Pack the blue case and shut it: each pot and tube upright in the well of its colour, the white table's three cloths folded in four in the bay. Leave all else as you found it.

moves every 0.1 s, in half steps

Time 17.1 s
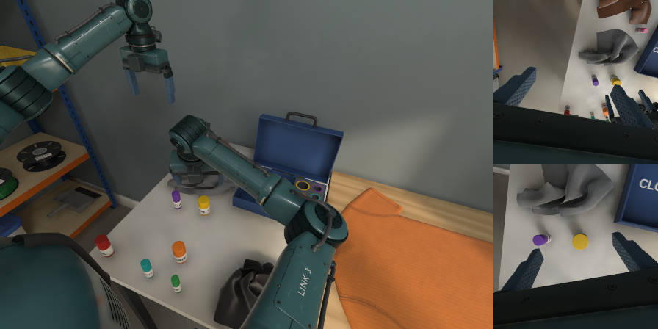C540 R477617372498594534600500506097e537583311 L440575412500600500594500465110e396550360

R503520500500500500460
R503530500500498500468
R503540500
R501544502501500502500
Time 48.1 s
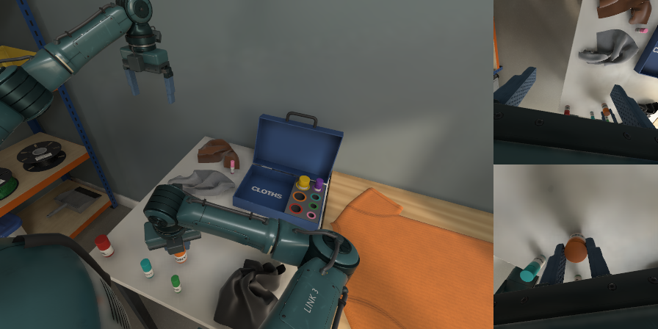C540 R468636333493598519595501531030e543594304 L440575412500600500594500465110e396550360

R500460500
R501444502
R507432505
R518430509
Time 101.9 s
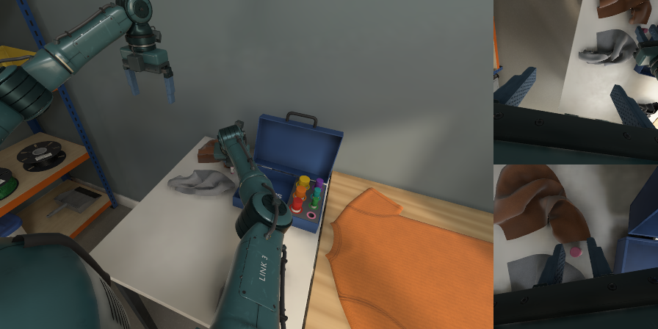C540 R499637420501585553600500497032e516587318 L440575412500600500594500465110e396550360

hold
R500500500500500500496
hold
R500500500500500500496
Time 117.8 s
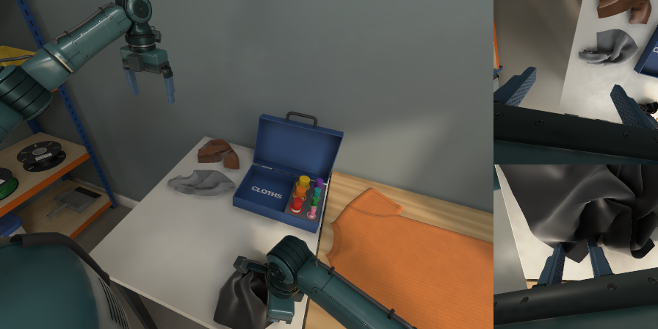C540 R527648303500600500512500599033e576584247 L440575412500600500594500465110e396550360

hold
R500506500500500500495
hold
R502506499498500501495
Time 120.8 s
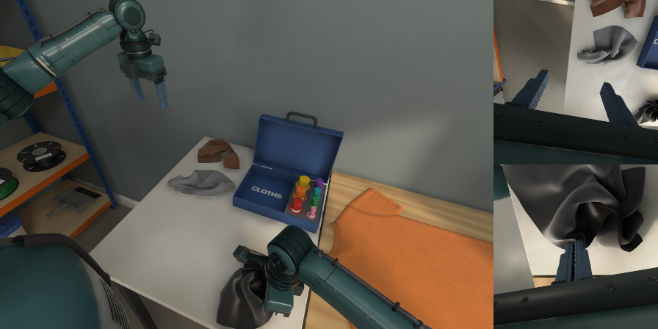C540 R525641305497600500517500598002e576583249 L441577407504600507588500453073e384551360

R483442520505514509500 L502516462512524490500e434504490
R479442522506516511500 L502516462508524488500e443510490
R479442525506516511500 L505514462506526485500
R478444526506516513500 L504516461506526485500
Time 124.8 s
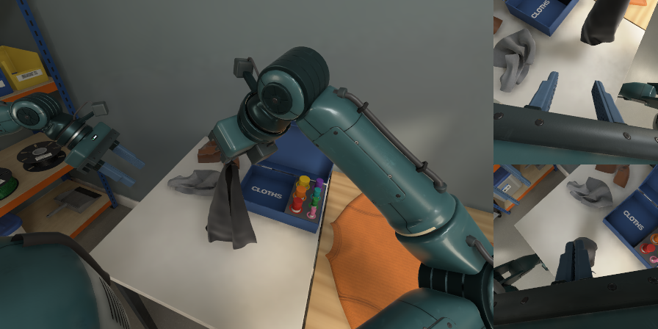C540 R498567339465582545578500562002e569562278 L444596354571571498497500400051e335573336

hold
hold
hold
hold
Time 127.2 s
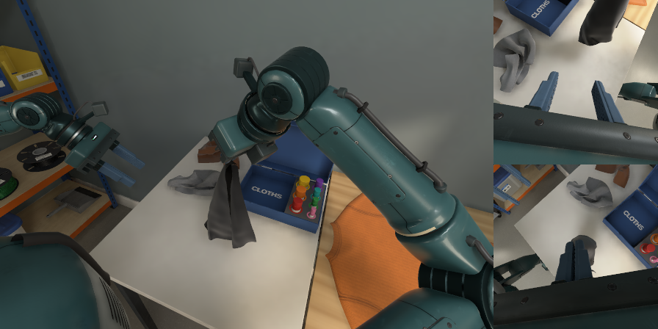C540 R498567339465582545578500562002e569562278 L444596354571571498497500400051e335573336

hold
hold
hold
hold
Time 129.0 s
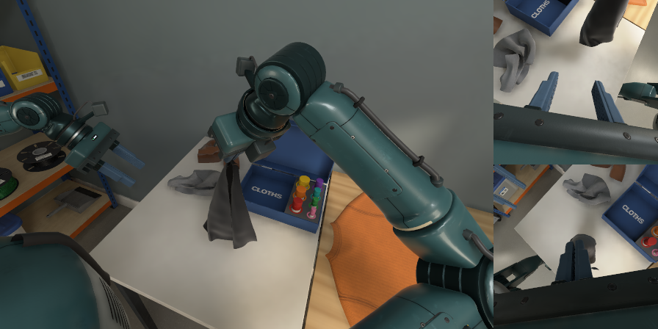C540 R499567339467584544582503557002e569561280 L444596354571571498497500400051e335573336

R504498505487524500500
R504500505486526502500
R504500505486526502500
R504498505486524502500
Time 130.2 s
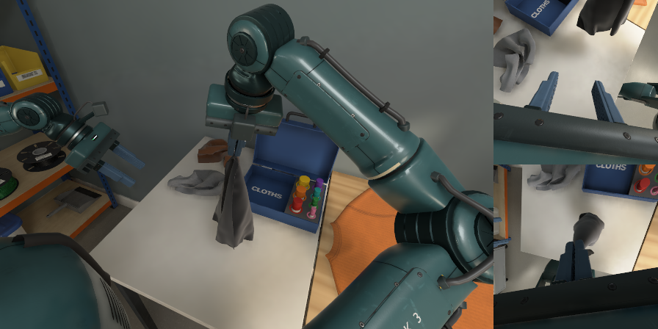C540 R501566342486595527599514499002e561549288 L444596354571571498497500400051e335573336

R503500503486524502500
R504500505486524502500e487472503
R504498505484524500500e487466497
R503496503486526502500
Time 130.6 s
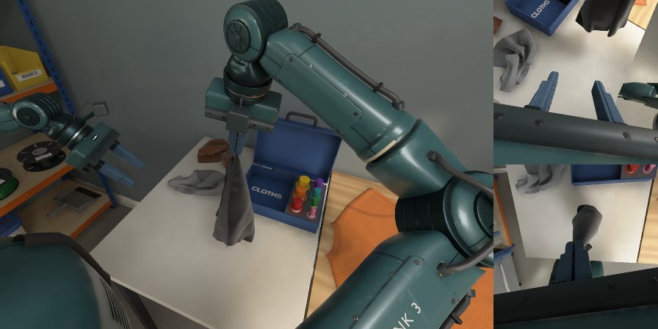C540 R502566343490598518597514480002e559543288 L444596354571571498497500400051e335573336

R503498503486526502500
R503500503486524502500e487478503
R503498503487524500500e486470499
R503496503487526500500
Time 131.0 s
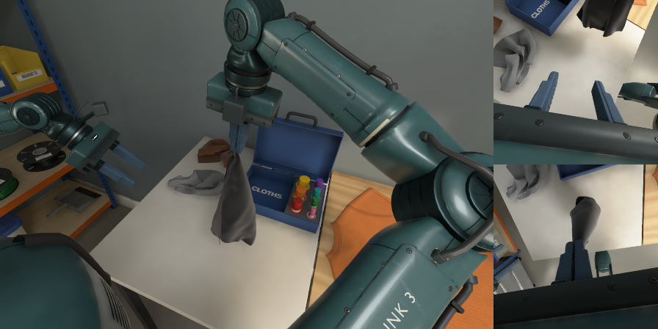C540 R503566344492599510591512460002e556539289 L444596354571571498497500400051e335573336

R503498503486526502500
R503500503486524502500e485480504
R500498503484524500500e484474500
R500496503487524500500
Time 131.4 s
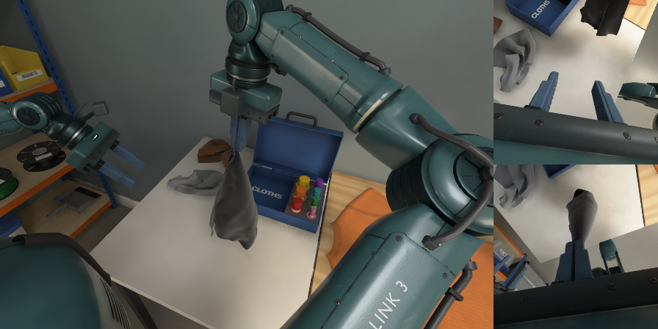C540 R503565344492600500582507443002e553535290 L444596354571571498497500400051e335573336

R501498504487524500500
R504500505487524500500e488492507
R501498502488520502500e487484500
R500498500493514501500
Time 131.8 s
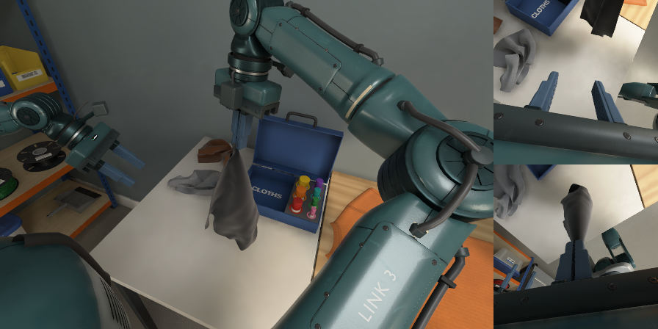C540 R503565345490599492571501430002e550533291 L444596354571571498497500400051e335573336

R500498500496508501500e493486498
R501500502
hold
R500500500
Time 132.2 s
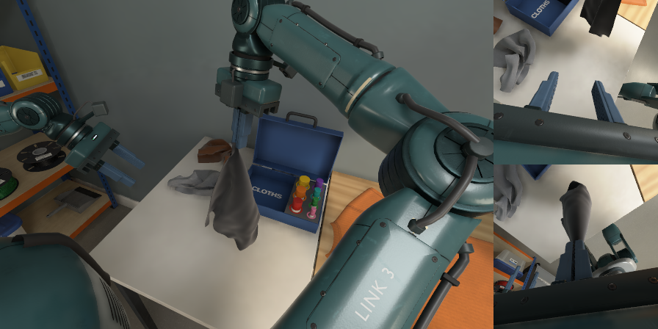C540 R503565345490599491569500427002e549531291 L444596354571571498497500400051e335573336

hold
hold
hold
hold
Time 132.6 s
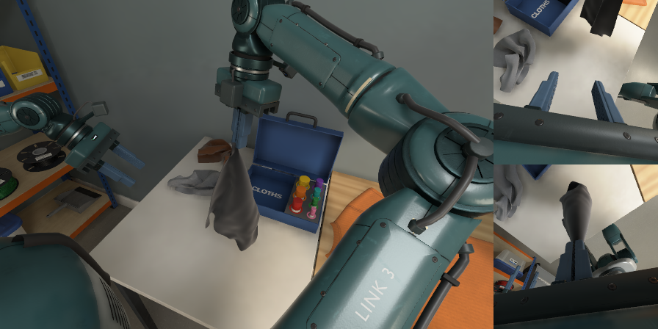C540 R503565345489599491569500427002e549531291 L444596354571571498497500400051e335573336

hold
hold
hold
hold
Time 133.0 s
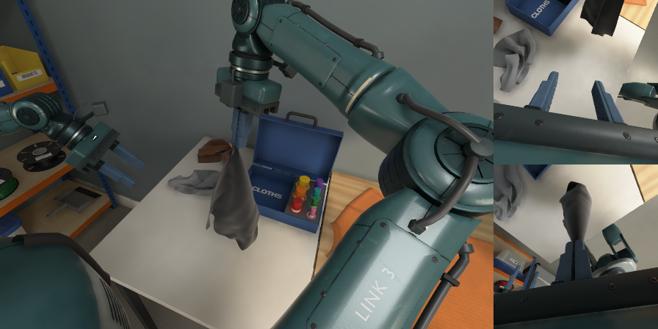C540 R503565345490599491569500427002e549531291 L444596354571571498497500400051e335573336

hold
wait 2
R501500502499502498500 L504502499500498497500
R504498502499506498500 L512504498
R507498505500510500500 L520506499501494494500
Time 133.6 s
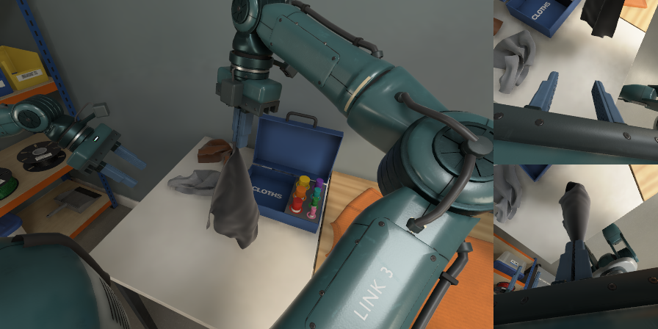C540 R504564345490599490567500425002e549531291 L446596354572570499498500400051e335573337

R511498507500512500500 L530508498502492490500
R515496508500516500500 L537510498503490487500
R516496510500518500500 L543512495503488487500
R516496510500520500500 L544512497504486486500
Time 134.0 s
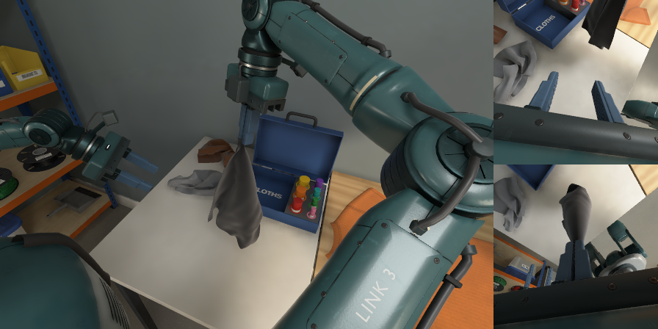C540 R507564347489599492559500419002e550531291 L453598354577564505506502400051e338576339

R516496510500520500500 L544512497503486485500
R516494510502518499500 L544510497503486485500
R516494510502518499500 L544512497503488487500
R515496508500520500500 L544510497504488486500
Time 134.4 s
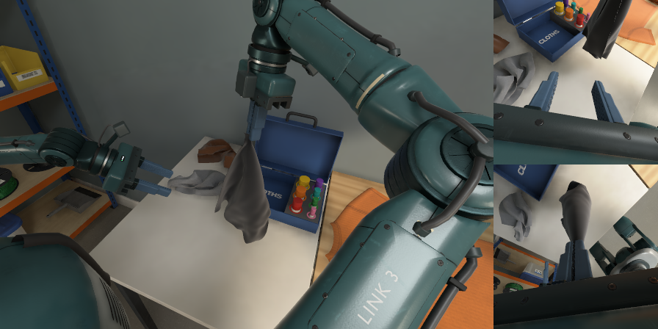C540 R511562349488599494545500411002e550530290 L464601353582555515516503401051e343581343

R516496510500520500500 L544510497503486485500
R516496510500518500500 L543510495503486485500
R516496510500518500500 L541510497503488485500
R516496510500520500500e498492494 L543512498503488485500e540546511
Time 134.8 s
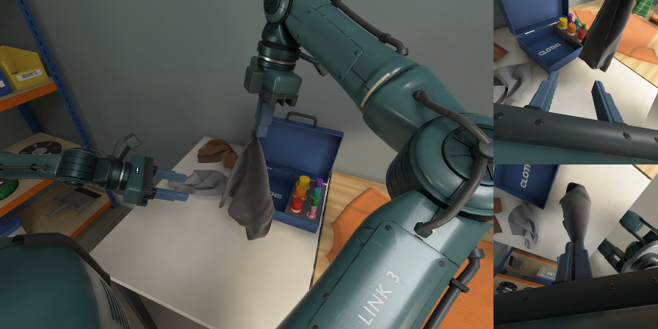C540 R514562352487599495531500405002e550530290 L473604352586545524526502403051e351590347

R516494510500520500500 L543512498503486487500
R515494508502518499500 L541510497503486487500
R516496510502518499500 L541510497503486485500
R515496508500518500500 L537510498504488486500
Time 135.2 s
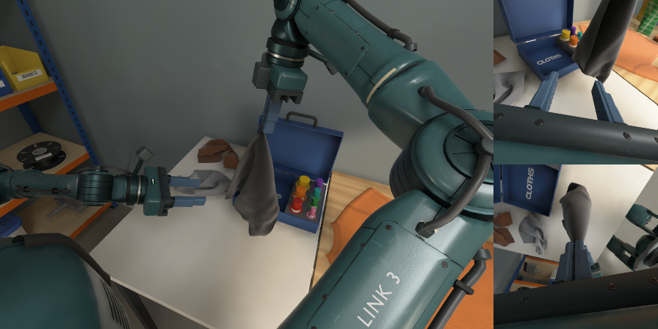C540 R517561353487599497520500402002e550529289 L481606351587537532534501406051e362601348

R514496507500516500500 L531508500502490490500
R509498505500510500500 L523506499502494493500
R505500503500506500500 L513504497501496494500
R501500502 L506502498
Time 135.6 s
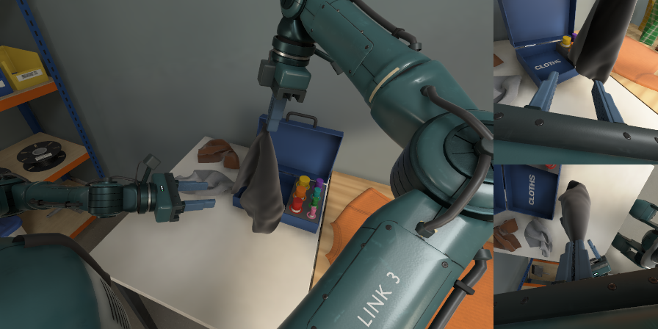C540 R519560355486599498511500401002e550529289 L486607351587531537539500408051e368609346

hold
hold
hold
hold
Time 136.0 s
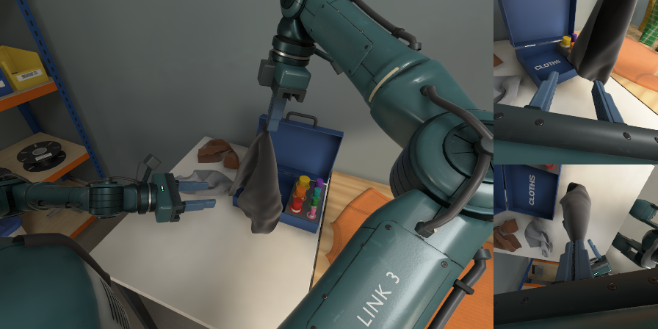C540 R519560355487599498511500401002e550529289 L487607351587531537539500408051e368609346

hold
hold
hold
hold
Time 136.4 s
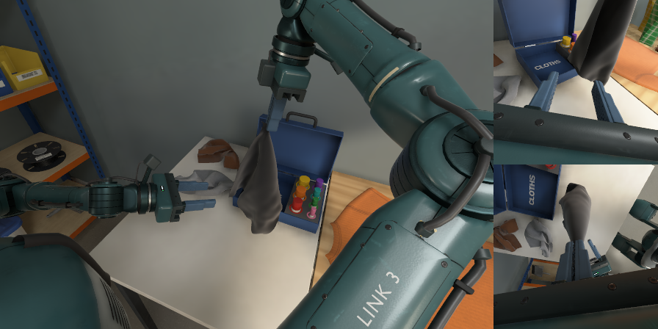C540 R519560355487599498511500401002e550529289 L487607351587531537539500408051e368609346

hold
hold
hold
hold
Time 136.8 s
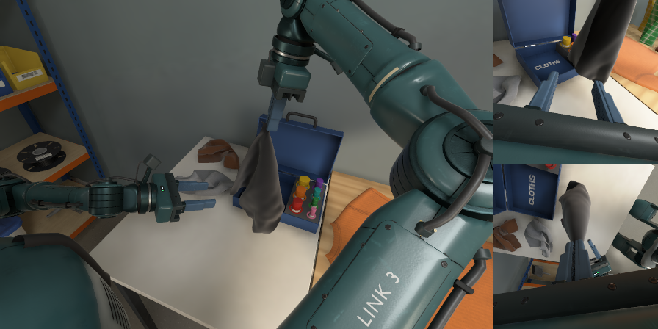C540 R519560355487599498511500401002e550529289 L487607351587531537539500408051e368609346

hold
hold
hold
hold
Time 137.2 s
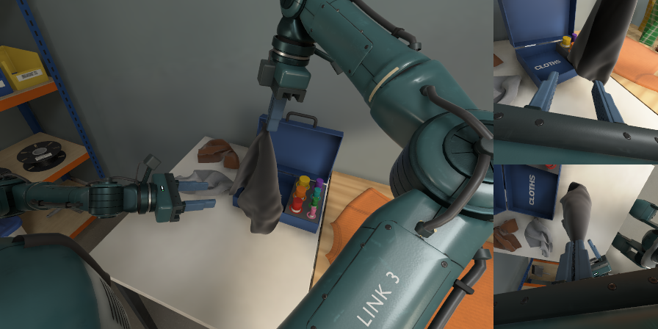C540 R519560355487599498511500401002e550529289 L487607351587531537539500408051e368609346

hold
hold
hold
hold
hold
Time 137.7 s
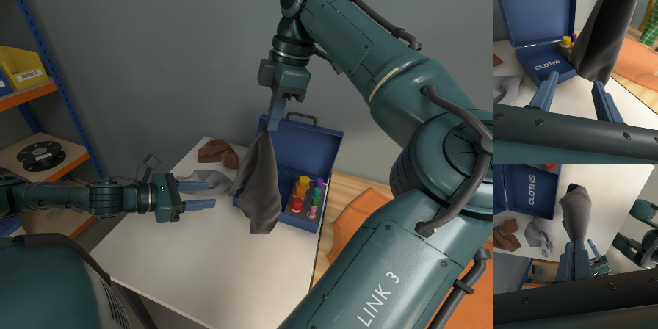C540 R519560355487599498511500401002e550529289 L487607351587531537539500408051e368609346

hold
hold
hold
hold
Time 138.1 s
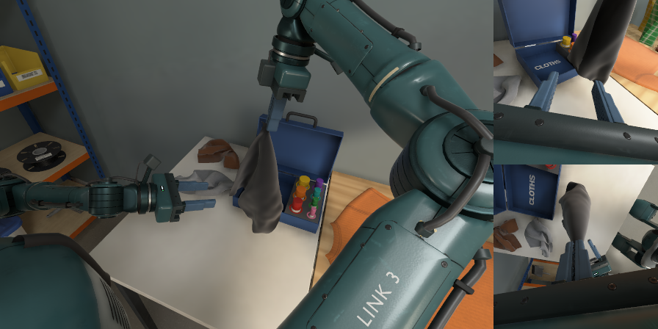C540 R519560355487599498511500401002e550529289 L487607351587531537539500408051e368609346

hold
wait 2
L503502500500498500478
L505502503502496499500
L511502504502494499500
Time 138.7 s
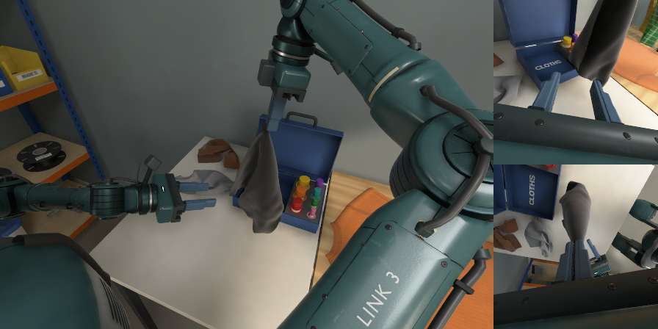C540 R519560355487599498511500401002e550529289 L487608351587530539541500409041e369610346

L514504504502492499500
L518506506500492497500
L521506506500490497500
L521506506503488497500
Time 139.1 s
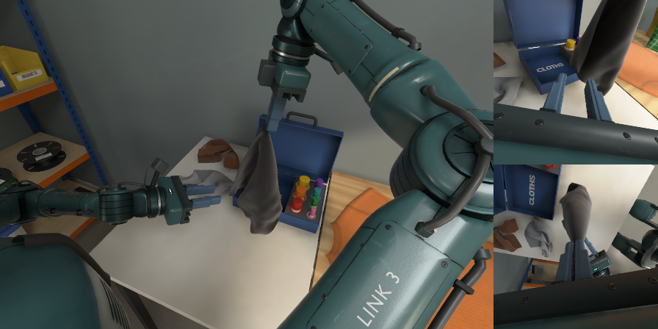C540 R519560355487599498511500401002e550529289 L490608352585529543545500411029e375614345

L522506505503488497500
L522506508500488497500
L520504509500490497500
L520504509502492499500
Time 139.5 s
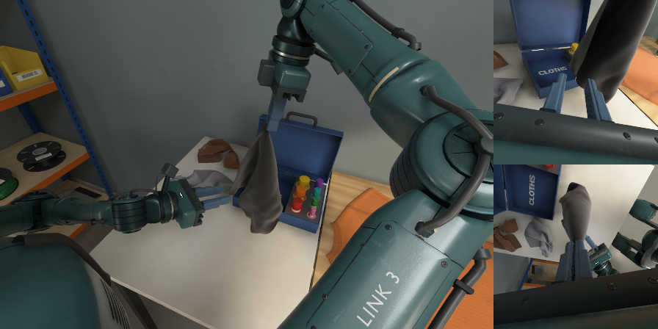C540 R519560355487599498511500401002e550529289 L495610353582527551553500415029e382619343

L520502509502496499500
L522502511
L520500512
L520498512
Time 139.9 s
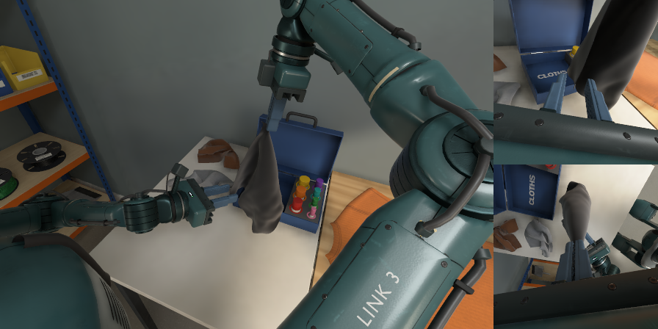C540 R519560355487599498511500401002e550529289 L500610356581526553555500417029e387620343

L519498513
L519500513
L516502510e512492505
L511500507
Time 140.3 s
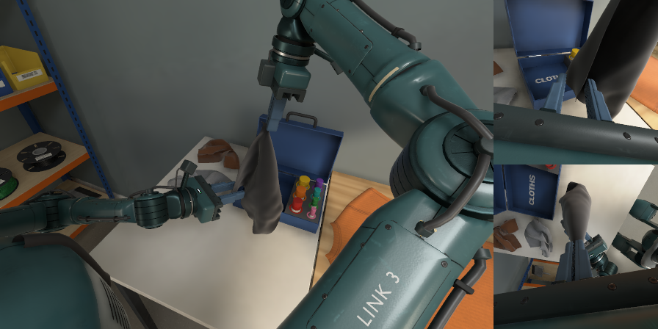C540 R519560355487599498511500401002e550529289 L504610359581526553555500417029e390619344

L505500503
hold
L501500502
hold
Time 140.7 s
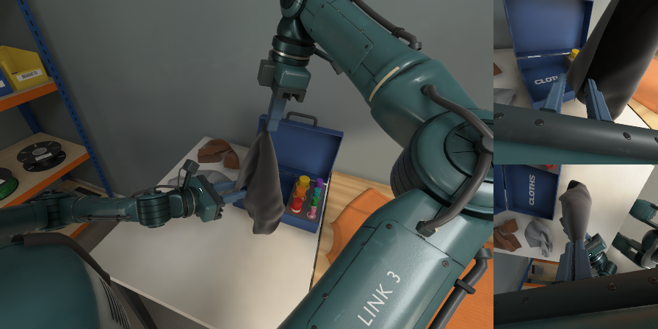C540 R519560355487599498511500401002e550529289 L505610359581526553555500417029e391618344

hold
hold
hold
hold
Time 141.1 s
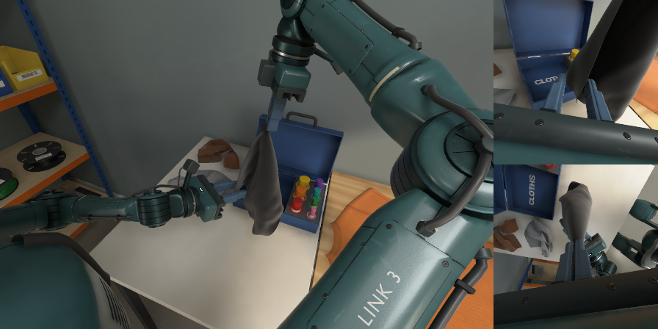C540 R519560355486599498511500401002e550529289 L505610359581526553555500417029e391618344

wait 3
L503502500
L504506502
L507508502
L507508502
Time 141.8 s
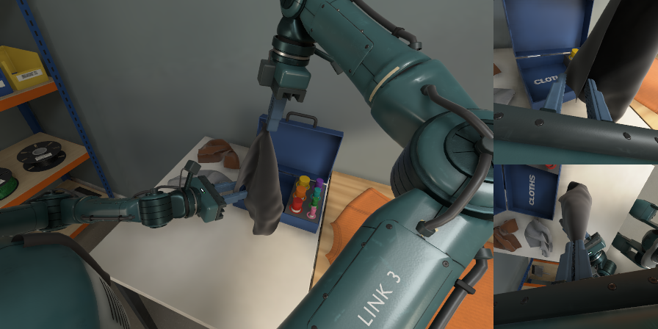C540 R519560355487599498511500401002e550529289 L506611360581526553555500417029e391619344

L504504502
hold
hold
L500500500
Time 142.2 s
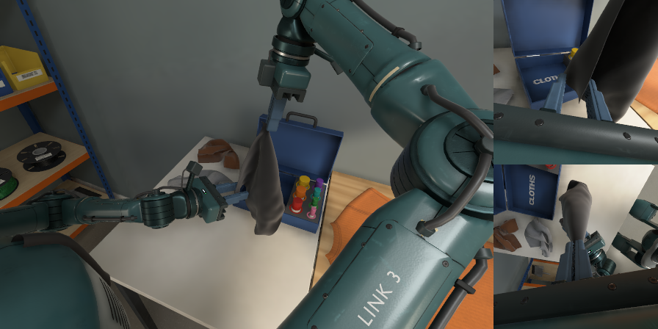C540 R519560355487599498511500401002e550529289 L506612360581526553555500417029e392619344

L500500500500500500495
hold
L500500500500500500495
hold
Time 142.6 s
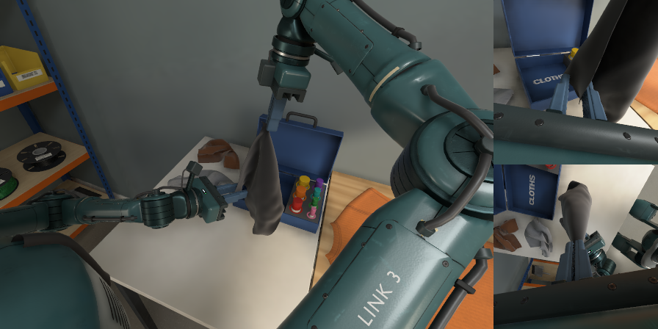C540 R519560355487599498511500401002e550529289 L506612360581526553555500417019e392619344

L500500500500500500495
hold
L500500500500500500496
hold
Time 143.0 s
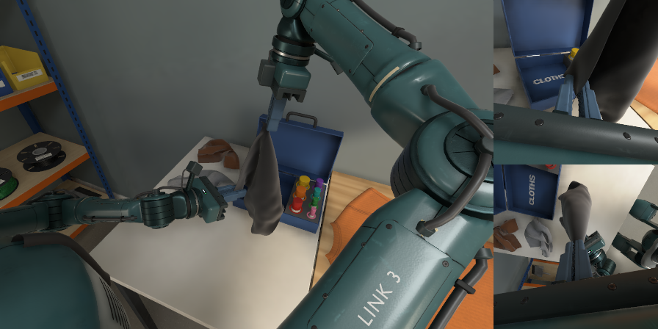C540 R519560355487599498511500401002e550529289 L506612360581526553555500417009e392619344

L500500500500500500497
hold
L500500500500500500497
hold
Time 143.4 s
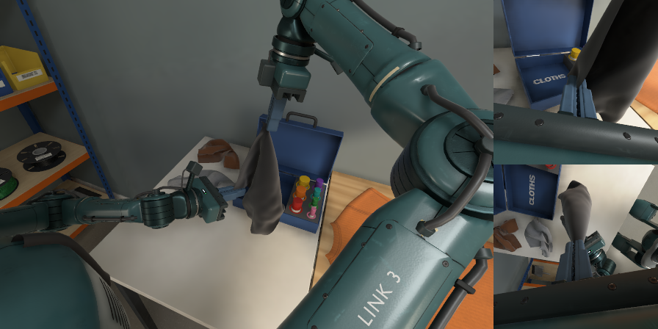C540 R519560355487599498511500401002e550529289 L506612360581526553555500417002e392619344

hold
L500500500500500500505
hold
hold
